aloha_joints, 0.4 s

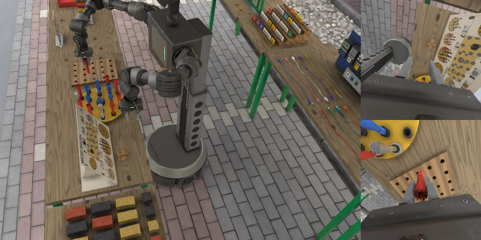R joints 97 50 -112 100 -73 2 75, 507 -383 991, 0 0 -100, 91 -42 0, 26. L joints 129 45 -128 129 -67 15 -113, 420 319 1124, 0 0 -100, 98 -19 0, 42. Torso joints 837. Base. Camera 703 1362 2343, -31 -58 -75, -90 43 4
[2.253, 0.790, -2.235, 2.252, -1.172, 0.269, -1.977, 0.38, 1.701, 0.865, -1.963, 1.748, -1.266, 0.027, 1.309, 0.23, 0.837, 0.000, 0.000, 0.000]

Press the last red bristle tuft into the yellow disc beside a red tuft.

[2.256, 0.790, -2.233, 2.251, -1.173, 0.274, -1.978, 0.38, 1.721, 0.599, -1.998, 1.682, -1.215, 0.083, 1.509, 0.12, 0.835, 0.000, 0.000, 0.000]
